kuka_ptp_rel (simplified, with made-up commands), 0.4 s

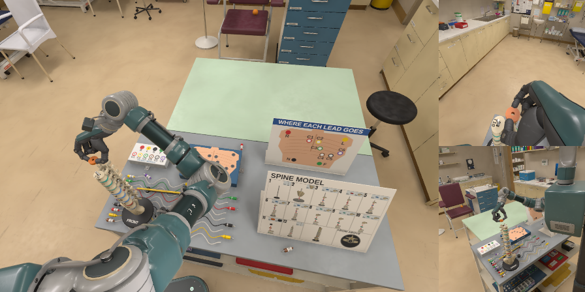R joints 48 30 -38 103 91 -87 2, 449 12 399, -45 23 -86, 44 90 1, 12, tips 18 28 107, 18 64 108, 6 45 63, -10 43 57, -22 42 51. Torso joints 897. Base. Camera 20 -324 969, 57 -8 -82, -20 -98 -5

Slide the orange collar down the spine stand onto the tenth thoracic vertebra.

PTP_REL {A1 0.55, A2 -0.92, A3 -0.58, A4 -1.04, A5 -0.09, A6 -0.24, A7 -0.16}
GRIP(8.3)
SET_thumb({thumb_x -0.2, thumb_y -2.8, thumb_z 1.4})
SET_index({index_x -0.9, index_y 2.6, index_z 1.5})
SET_ring({ring_x -0.6, ring_y 0.0, ring_z 0.5})
